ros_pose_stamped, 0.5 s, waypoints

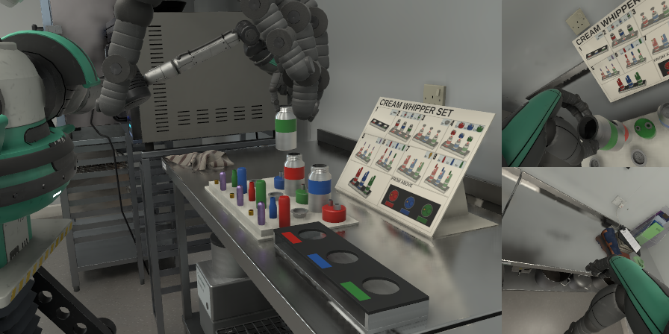R 339 -403 398, -1 0 -100, 98 -19 -1, 96, tips 15 -12 123, 21 106 124, 4 106 125, -13 107 122, -28 104 102. L 511 595 263, 0 1 -100, -86 -51 -1, 36, tips 15 -21 124, 24 -72 125, 6 -71 125, -10 -42 56, -22 -42 51. Base. Camera 351 -692 426, 5 97 -25, 100 -6 -3
right_pose: {position: {x: 0.3391, y: -0.4035, z: 0.3977}, orientation: {x: -0.771, y: -0.636, z: 0.004, w: 0.001}}
right_gripper: {position: 0.0960}
right_thumb: {thumb_x: 0.0150, thumb_y: -0.0120, thumb_z: 0.1231}
right_index: {index_x: 0.0211, index_y: 0.1056, index_z: 0.1242}
right_middle: {middle_x: 0.0040, middle_y: 0.1063, middle_z: 0.1253}
right_ring: {ring_x: -0.0125, ring_y: 0.1067, ring_z: 0.1216}
right_little: {little_x: -0.0281, little_y: 0.1044, little_z: 0.1022}
left_pose: {position: {x: 0.5114, y: 0.5953, z: 0.2629}, orientation: {x: -0.868, y: 0.497, z: 0.002, w: 0.004}}
left_gripper: {position: 0.0358}
left_thumb: {thumb_x: 0.0151, thumb_y: -0.0209, thumb_z: 0.1242}
left_index: {index_x: 0.0239, index_y: -0.0723, index_z: 0.1254}
left_middle: {middle_x: 0.0056, middle_y: -0.0710, middle_z: 0.1251}
left_ring: {ring_x: -0.0096, ring_y: -0.0418, ring_z: 0.0562}
left_little: {little_x: -0.0218, little_y: -0.0416, little_z: 0.0511}
base: {forward: 0.0000, left: 0.0000, turn_left: 0.000}

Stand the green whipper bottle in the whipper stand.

right_pose: {position: {x: 0.3392, y: -0.4034, z: 0.3975}, orientation: {x: -0.771, y: -0.636, z: 0.004, w: 0.001}}
left_pose: {position: {x: 0.5286, y: 0.4656, z: 0.2602}, orientation: {x: -0.838, y: 0.546, z: 0.002, w: 0.000}}
left_gripper: {position: 0.0209}
left_thumb: {thumb_x: 0.0186, thumb_y: -0.0560, thumb_z: 0.1121}
left_index: {index_x: 0.0217, index_y: -0.0530, index_z: 0.1202}
left_middle: {middle_x: 0.0051, middle_y: -0.0541, middle_z: 0.1188}
left_ring: {ring_x: -0.0101, ring_y: -0.0428, ring_z: 0.0556}
left_little: {little_x: -0.0214, little_y: -0.0414, little_z: 0.0513}
